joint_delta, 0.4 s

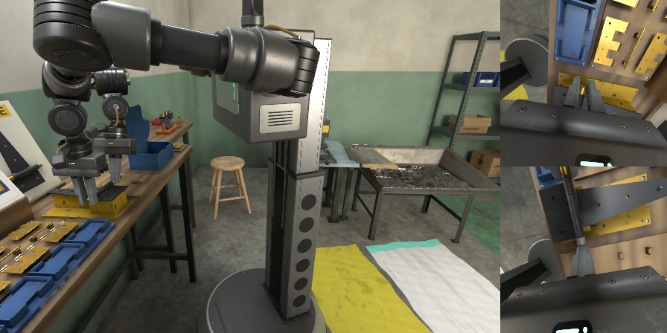R joints 104 16 -122 116 -42 -10 -60, 472 -51 66, 14 31 -94, 91 -42 0, 0. L joints 101 6 -115 91 -66 10 60, 527 68 67, 1 1 -100, 91 -42 0, 15. Torso joints 746. Base. Camera 371 782 396, -35 -86 -37, -93 37 0

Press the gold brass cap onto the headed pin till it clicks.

R498508499506504493495500 L500510500499504503489485 B500500500
